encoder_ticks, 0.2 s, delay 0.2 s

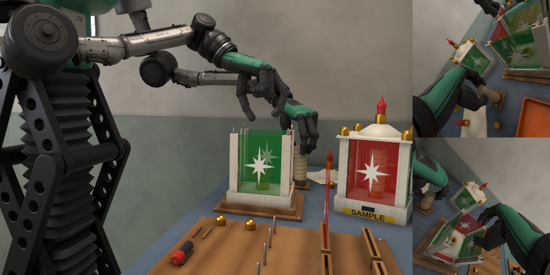R joints 19 -1 -59 95 -30 -85 55, 421 79 992, 20 -14 -97, 98 0 20, 33, tips 15 22 124, 24 71 125, 6 71 125, -10 40 66, -22 39 59. L joints 6 21 -2 83 57 -55 -59, 489 241 895, 18 -7 -98, -70 70 -17, 23, tips 15 -28 124, 24 -66 125, 6 -67 124, -10 -43 56, -22 -42 51. Torso joints 451. Base. Camera 523 -604 1028, -31 94 -13, 95 31 0
2259,2034,1381,3124,1705,1076,2676,33,15,22,124,24,71,125,6,71,125,-10,40,66,-22,39,59,2111,2285,2024,2994,2692,1423,1381,23,15,-28,124,24,-66,125,6,-67,124,-10,-43,56,-22,-42,51,451,0,0,2048

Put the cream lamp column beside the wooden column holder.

2243,2040,1372,3072,1690,1129,2716,33,15,22,124,24,71,125,6,71,125,-10,40,66,-21,39,60,2111,2285,2024,2994,2692,1423,1381,27,15,-27,124,24,-68,126,6,-70,124,-10,-42,56,-21,-42,51,451,0,0,2048
